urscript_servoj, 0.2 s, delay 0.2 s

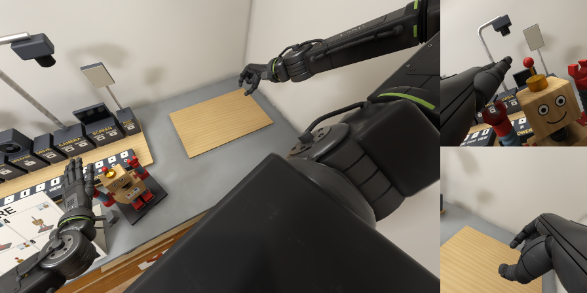R joints 23 120 -57 125 9 -8 121, 403 -440 1135, 26 28 -92, 93 -31 17, 17, tips 12 19 104, 12 60 105, 6 37 62, -8 33 55, -18 33 50. L joints 61 51 -103 128 -24 -62 118, 470 75 1049, 48 -39 -79, -85 1 -52, 25, tips 47 -87 62, 23 -121 81, 4 -129 85, -15 -122 82, -34 -104 71. Torso joints 874. Base. Head -43 57. Camera 103 -49 1530, 39 -37 -84, -68 -73 0
servoj([0.4054, 2.0881, -0.9981, 2.1882, 0.1649, -0.1318, 2.1071]) # right
rq_move(203) # right
set_thumb([0.012, 0.019, 0.104]) # right
set_index([0.012, 0.060, 0.105]) # right
set_middle([0.006, 0.037, 0.062]) # right
set_ring([-0.008, 0.033, 0.055]) # right
set_little([-0.018, 0.033, 0.050]) # right
servoj([1.0676, 0.8876, -1.7980, 2.2410, -0.4194, -1.0907, 2.0510]) # left
rq_move(175) # left
set_thumb([0.047, -0.087, 0.062]) # left
set_index([0.023, -0.121, 0.081]) # left
set_middle([0.004, -0.129, 0.085]) # left
set_ring([-0.015, -0.122, 0.082]) # left
set_little([-0.034, -0.104, 0.071]) # left
set_torso([0.874])
set_base([0.000, 0.000, 0.0000])
set_head([-0.7533, 0.9998])

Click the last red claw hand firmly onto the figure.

rq_move(202) # right
set_index([0.012, 0.059, 0.105]) # right
set_ring([-0.008, 0.034, 0.055]) # right
servoj([1.0144, 0.8453, -1.7993, 2.1746, -0.4771, -1.0831, 2.0785]) # left
rq_move(177) # left
set_index([0.023, -0.120, 0.081]) # left
set_base([0.000, 0.000, -0.0001])
